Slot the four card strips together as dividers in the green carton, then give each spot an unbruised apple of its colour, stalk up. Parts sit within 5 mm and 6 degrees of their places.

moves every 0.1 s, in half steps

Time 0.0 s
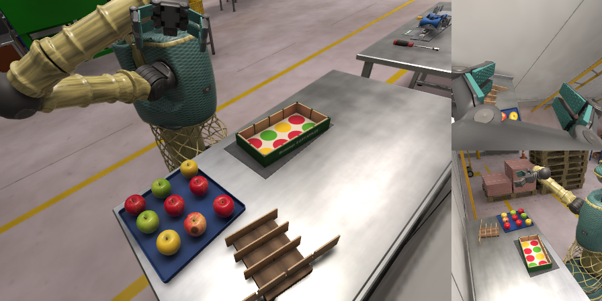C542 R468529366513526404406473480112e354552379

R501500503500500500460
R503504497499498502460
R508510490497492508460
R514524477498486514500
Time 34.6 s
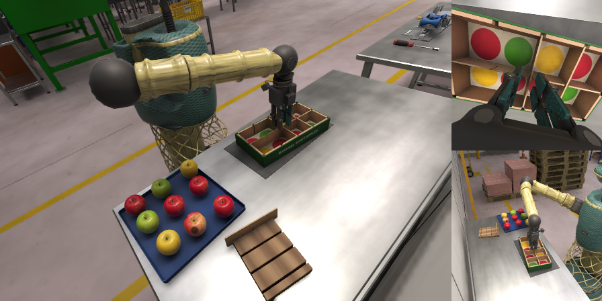C542 R534627422501600499589500545027e426552374

R477446442500534500500
R471464427502538501500e444500490
R471478421500538500500e446512486
R470490419500538500500e447512489
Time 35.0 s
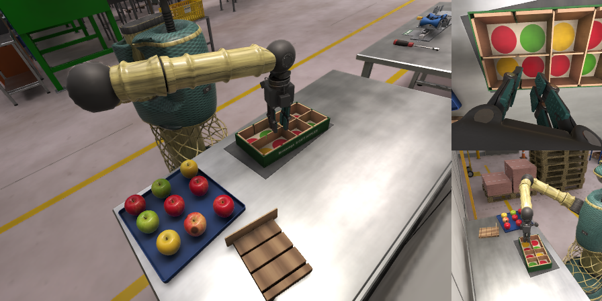C542 R529620408501600500597499522027e414551372

R468496418500538500500e448508491
R469498420500536500500e453510491
R469498420497536501500e454512491
R468502418497538501500
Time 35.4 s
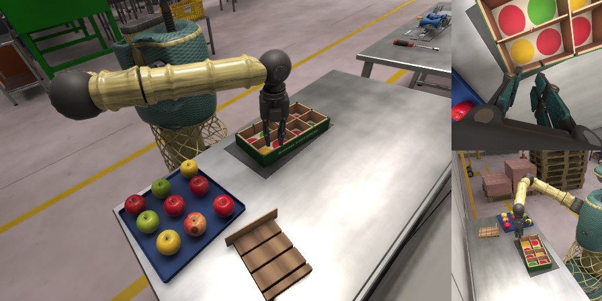C542 R522619390501600500600499494027e403554370

R468500418500538500500
R468500418500538500500
R468500418498538499500
R469500420497538501500
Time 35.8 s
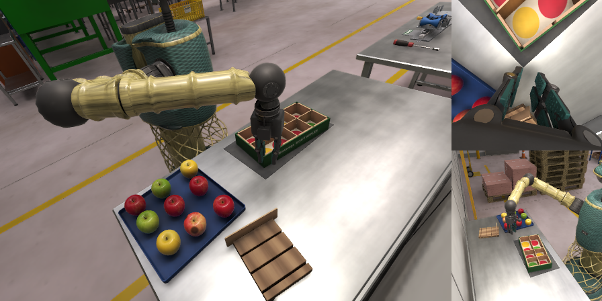C542 R514619369501600500592499462027e394557368

R469500420499538502500
R470500419500538500500
R468500418498538499500
R468500418498538499500
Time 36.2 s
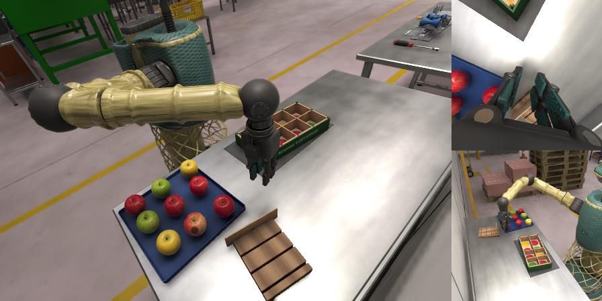C542 R507619351501600500578499437027e388559368

R469502420500538500500
R469506420500536500500
R471510423497536501500
R473520428497536501500
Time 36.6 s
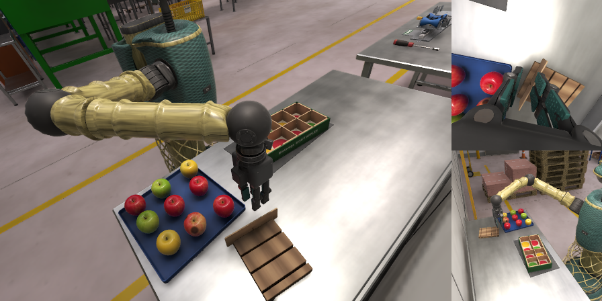C542 R500621334500600500557500418027e384561367

R476526437498532499500
R483530461498518499500
R492528480
R499516496500502500500
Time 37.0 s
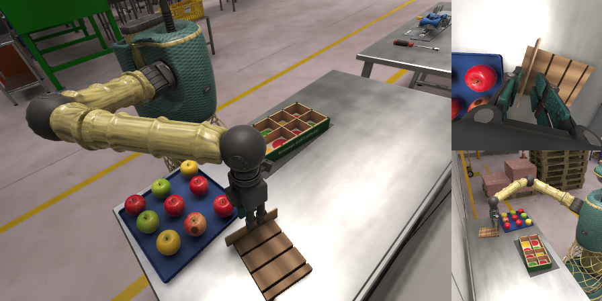C542 R497628326501600500547500412027e383564367

R502506501
hold
hold
hold
R499514502
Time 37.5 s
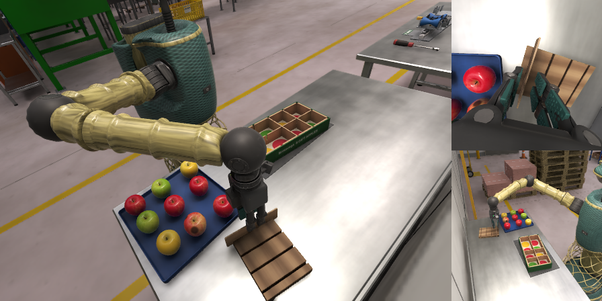C542 R497628326501600500546500411027e383564367

R499530502
R500536500
R500532500
R499520502
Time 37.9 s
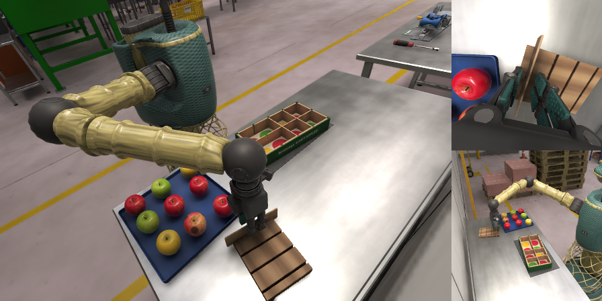C542 R497635325501600500546500411027e383566366

hold
hold
R501498503497500501473
hold
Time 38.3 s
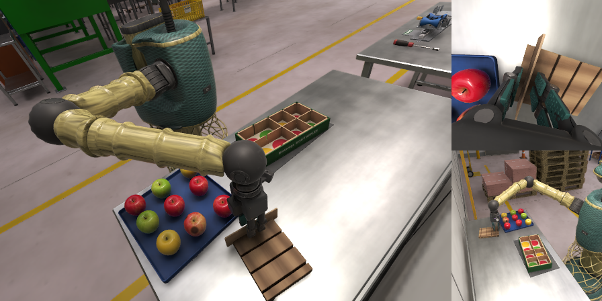C542 R497636326501600500546500411027e383567366

R501498503500498500500
hold
hold
hold
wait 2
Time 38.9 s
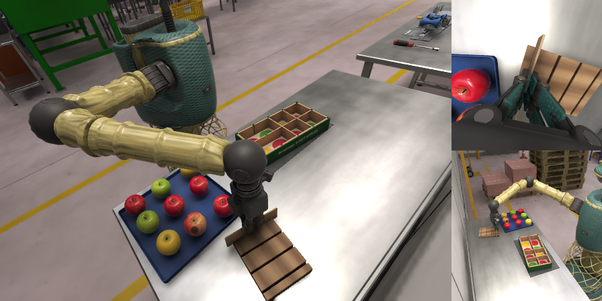C542 R497636326500600500547499412002e384567366

R500482500e498502499
R500462500
R501438503
R503422509500504500500
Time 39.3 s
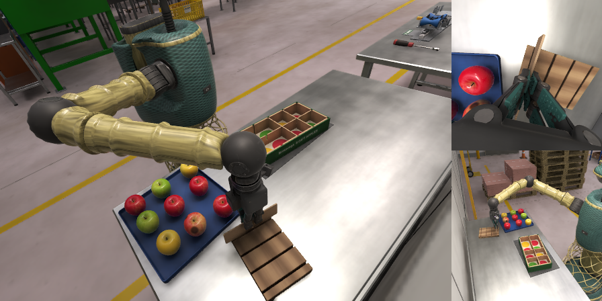C542 R497629326501600500547499412002e383565366

R507428530500516500500
R513444551500528500500
R517464563499534502500
R519476571501536503500
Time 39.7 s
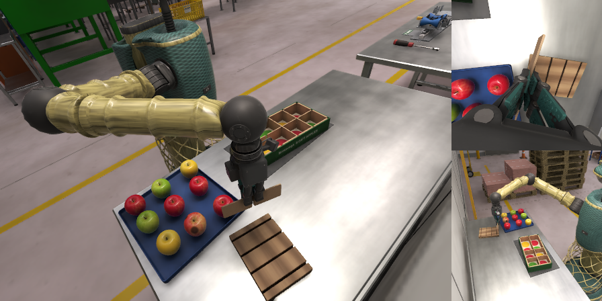C542 R499617333501600499533499406002e383559368

R519486576502536501500
R519490576501536498500
R519494576501536498500
R519496578502536501500
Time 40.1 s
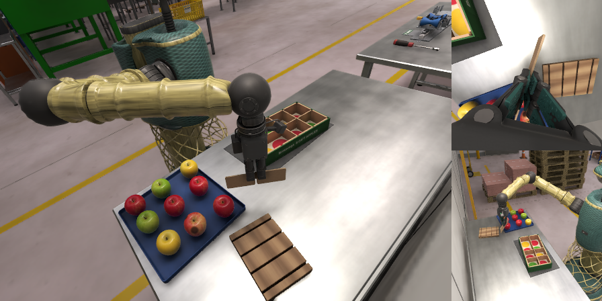C542 R503614349501600499506499400002e384554370

R521500578502536501500
R521498576500536500500
R519498576500536500500
R519498576501536498500e516482508
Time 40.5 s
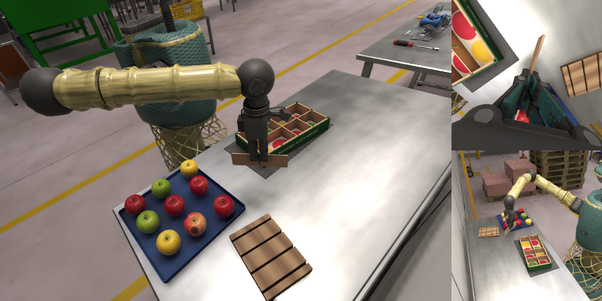C542 R507614366500600499479499402002e387549372

R519500576503536499500e516482508
R519500576502536501500e524476510
R519498576500536500500e525472513
R521498578500536500500
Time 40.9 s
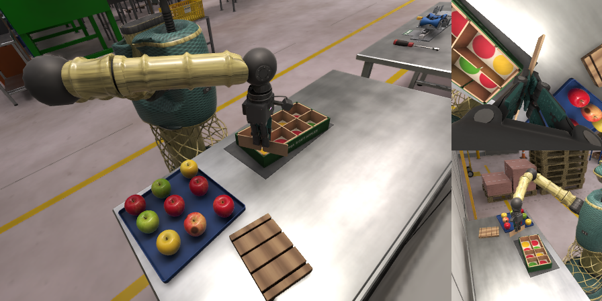C542 R512614384500600499450499413002e392544374

R519500576500536500500
R519502576502536501500
R519504576503536499500
R518506573501536498500
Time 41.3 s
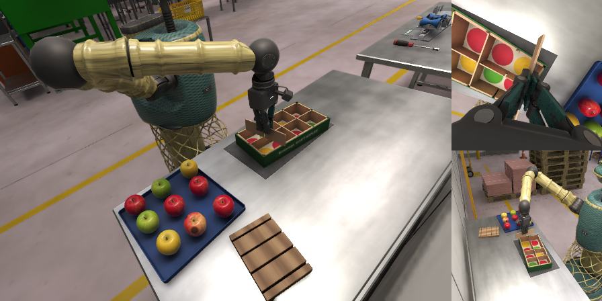C542 R516614401500600499429500430002e399537378

R517514569500532500500
R514520559500528500500
R510522539500518500500
R506520521503506499500
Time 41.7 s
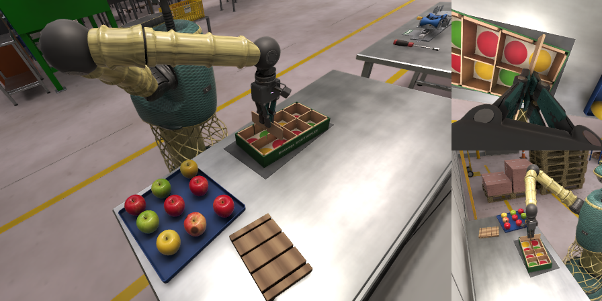C542 R519618414500600499416499446002e407531382

R503516509
hold
hold
R499498502
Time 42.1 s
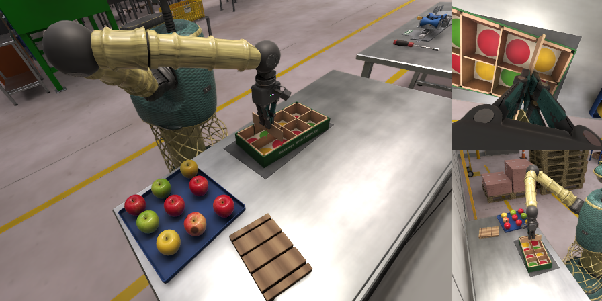C542 R519621415501600500416500446002e408532382

hold
hold
hold
hold
R500514500
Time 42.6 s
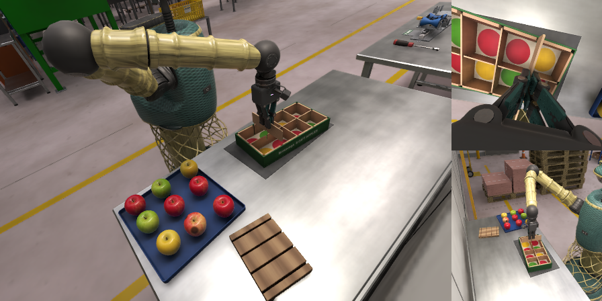C542 R519620415501600500416501446002e407532382

R500530500
R500540500499502502500e511514491
R498540499e512516489
R499538502
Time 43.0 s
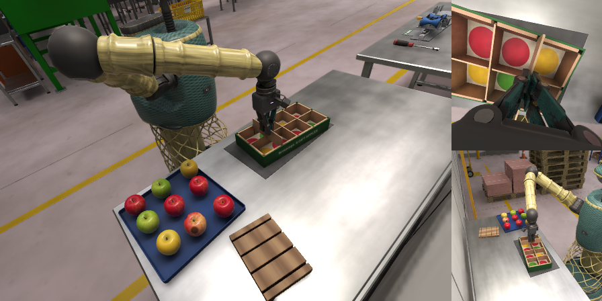C542 R519629415500600500415500447002e410534380

R500536500
R500534500
R499530502
R499530502
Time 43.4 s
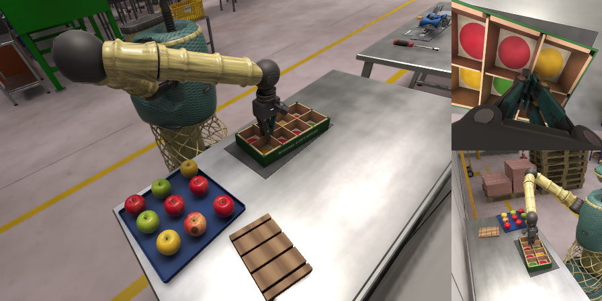C542 R519635415500600500415500447002e412536379

R500528500
R500518500
hold
hold
R500510500500500500521
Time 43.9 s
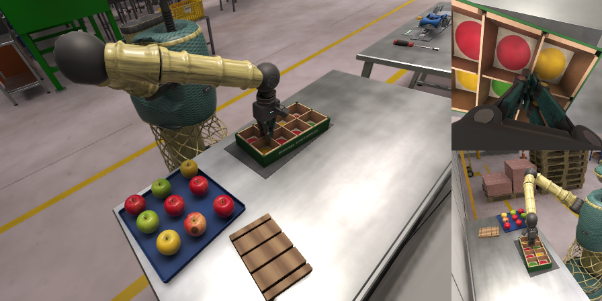C542 R519637415500600500415500447002e412537379

hold
hold
hold
R499490502
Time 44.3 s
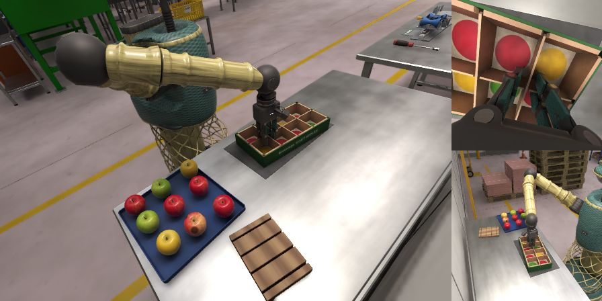C542 R519638415500600500415500447027e413538378

R502478501
R502460501
R500440500
R499428502
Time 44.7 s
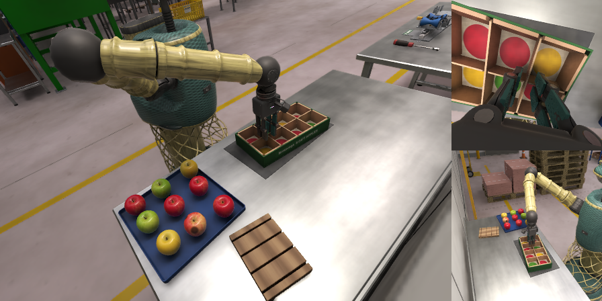C542 R519632414500600500415500447027e410535380

R499428502
R502438501
R502456501
R500476500
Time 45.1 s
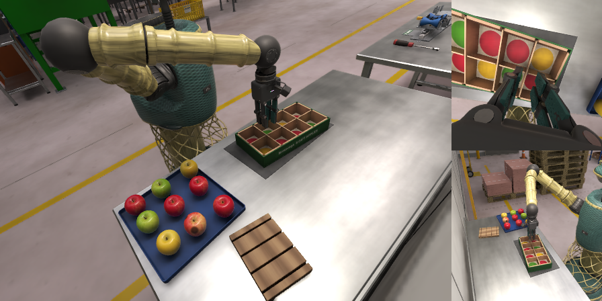C542 R519617415500600500415500447027e407530382

R500492500
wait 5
R500500500
hold
hold
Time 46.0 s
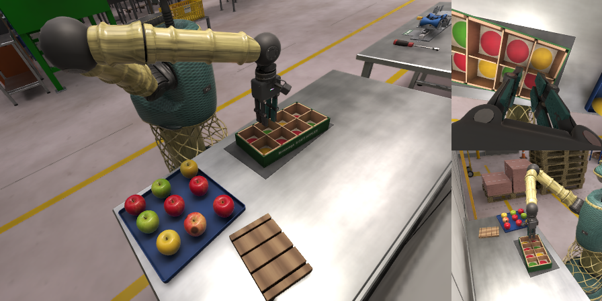C542 R519615414500600500415500447027e406530382

B500500496
B500500484
B500500467
R496500499 B500500451
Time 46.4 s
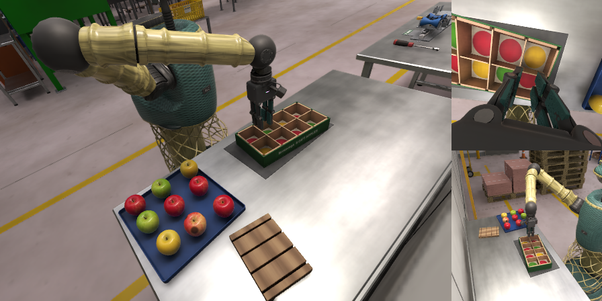C542 R513616410500600500413499451027e399530383

R494500498 B500500441
B500500436
B500500435
B500500439
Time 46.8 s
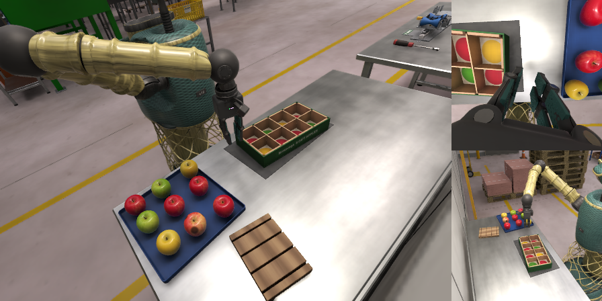C542 R485616394500600500405500468027e368530389

B500500450
B500500464
R504500501 B500500481
hold
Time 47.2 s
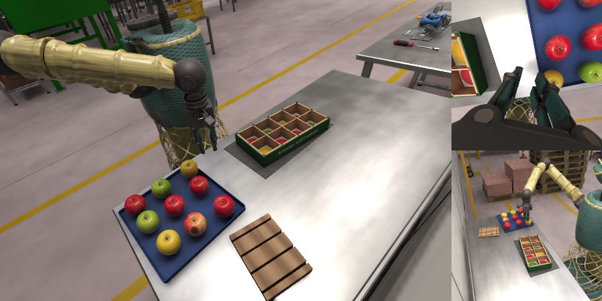C542 R467616387500600500402500479027e351530396

R506500502
hold
hold
R501500498
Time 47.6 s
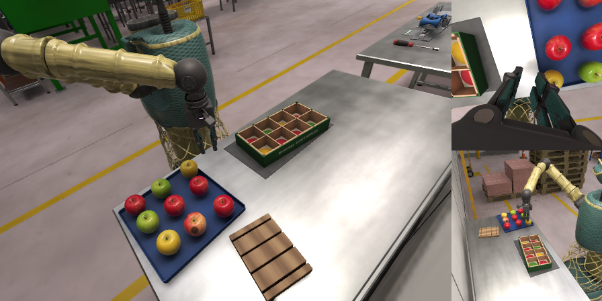C542 R468616387500600500402500479027e351530396

R503500484
R507500465
R511504442494496498500
R513506428489490494540
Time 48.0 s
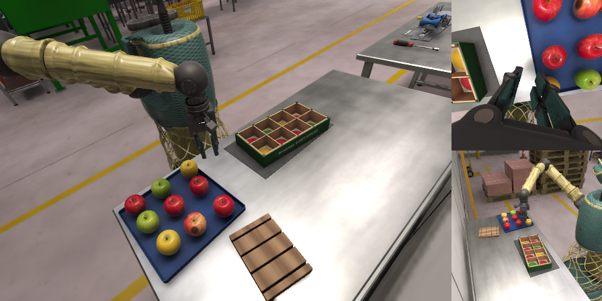C542 R469616380500600498402500478027e353531395

R514504425482482492540
R514504425476478490540
R514506427472476489524
R514506427473476487500
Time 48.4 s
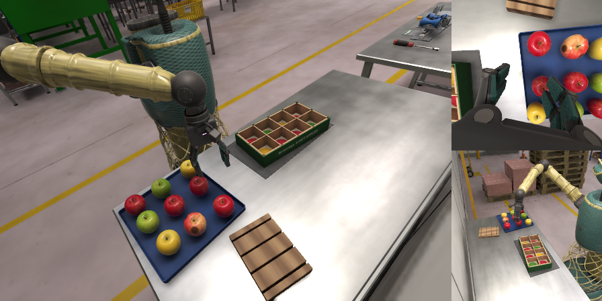C542 R472617363509598484407502463071e352534393

R512508424473474487500
R512512426472474489500
R514516433474478489500
R512520443478480489500
